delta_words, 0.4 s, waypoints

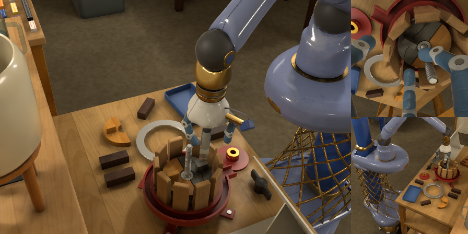R 83 660 628, 0 100 1, -92 0 -40, 52, tips 0 -58 146, 19 11 146, -19 11 146. Base. Camera 843, 2 68 74, 100 -3 0

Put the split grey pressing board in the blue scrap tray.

R left 2 down 37 tipaway 0 open 1t500500500i500500501m500500501
